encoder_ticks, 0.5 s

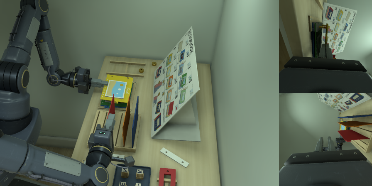R joints -10 53 1 86 77 73 136, 496 113 216, -14 99 0, 0 0 -100, 15. L joints 102 48 25 131 106 71 -111, 325 462 45, 98 19 -7, 7 2 100, 1. Torso joints 465. Base. Camera 784 -551 966, -21 72 -66, 95 30 2
1939,2649,2064,3030,2929,2879,3596,15,3214,2599,2333,3538,3255,2860,780,1,465,0,0,2048

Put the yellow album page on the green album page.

1939,2649,2064,3030,2929,2879,3596,15,3206,2635,2322,3518,3249,2863,764,0,465,0,0,2048
